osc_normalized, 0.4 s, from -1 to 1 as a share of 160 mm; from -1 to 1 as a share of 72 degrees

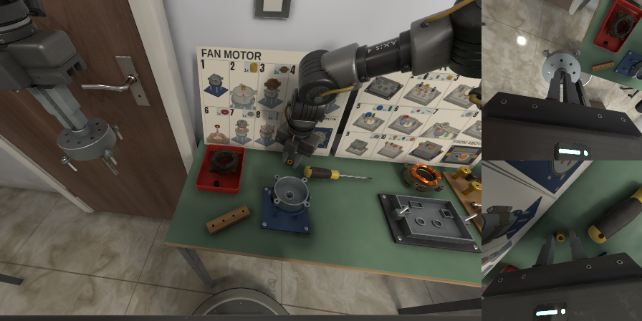R 535 -157 19, 0 0 -100, -61 -80 0, 28. L 387 270 302, 0 0 -100, -2 -100 0, 7. Base. Head 0 50. Camera 127 1 509, 64 0 -77, 0 -100 0

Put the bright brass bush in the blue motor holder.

[0.000, -0.004, 0.002, 0.000, 0.000, 0.000, 1.00, 0.000, 0.000, 0.000, 0.000, 0.000, 0.000, 1.00, 0.000, 0.000, 0.000, 0.000, 0.000]
